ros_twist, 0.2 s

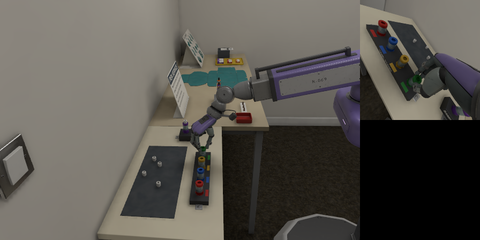R 636 127 66, -1 0 -100, 81 58 -1, 19, tips 15 29 122, 24 63 123, 6 63 123, -8 28 65, -17 31 56. Base. Camera 423 1030 671, 28 -84 -46, -96 -29 -6

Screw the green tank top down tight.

twist: {linear: {x: 0.004, y: -0.002, z: 0.000}, angular: {x: 0.00, y: -0.01, z: -1.66}}
gripper: {position: 0.004}
thumb: {thumb_x: 0.000, thumb_y: 0.000, thumb_z: 0.000}
index: {index_x: 0.000, index_y: 0.000, index_z: 0.000}
middle: {middle_x: 0.000, middle_y: 0.000, middle_z: 0.000}
ring: {ring_x: 0.000, ring_y: 0.000, ring_z: 0.000}
little: {little_x: 0.000, little_y: 0.000, little_z: 0.000}
cmd_vel: {linear: {x: 0.000, y: 0.000}, angular: {z: 0.00}}
